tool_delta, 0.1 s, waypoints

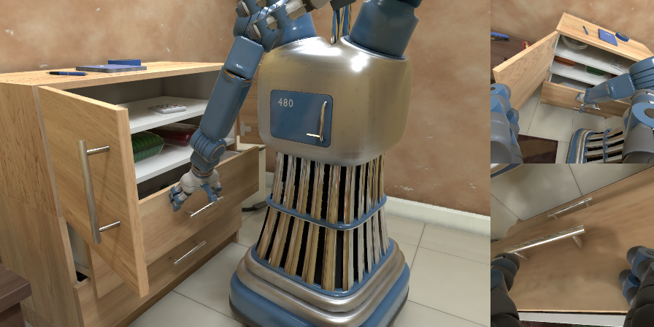R -150 433 963, -25 86 45, -87 0 -49, 106, tips 0 -65 116, 16 64 117, -13 63 118. L 46 -54 554, -77 32 55, 43 -37 82, 115, tips 0 72 116, 15 -71 117, -15 -71 117. Camera 877, 0 33 95, 100 1 0

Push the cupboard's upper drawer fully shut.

R455529526500500501502t500500500i500501500m494505498 L500501500
